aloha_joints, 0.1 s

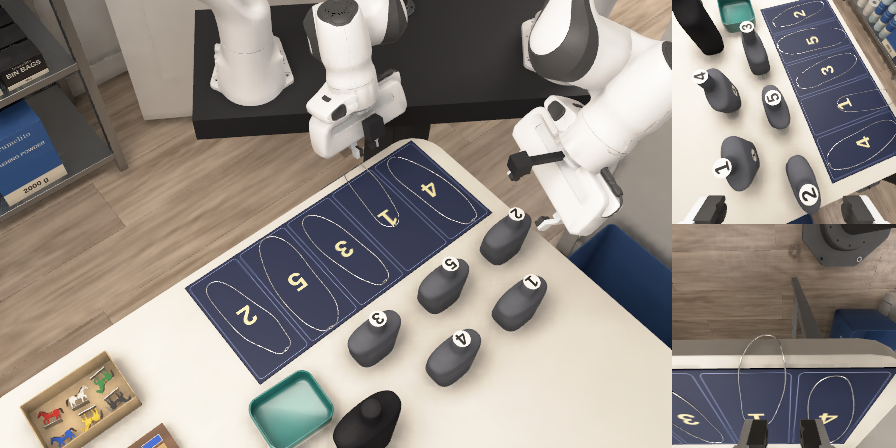R joints 23 -2 22 168 38 -5 -26, 369 -144 64, 26 17 -95, -55 84 0, 22. L joints 43 11 -21 116 45 45 96, 624 73 229, 9 -51 -86, -97 -23 4, 80. Camera 1222 -284 1110, -55 6 -84, 9 100 1
[0.745, 0.200, -0.372, 2.018, 0.781, 0.791, 1.683, 1.00, 0.408, -0.039, 0.381, 2.936, 0.658, -0.082, -0.452, 0.27]

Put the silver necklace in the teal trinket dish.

[0.745, 0.200, -0.372, 2.018, 0.781, 0.791, 1.682, 1.00, 0.410, 0.017, 0.418, 2.895, 0.874, -0.110, -0.635, 0.27]
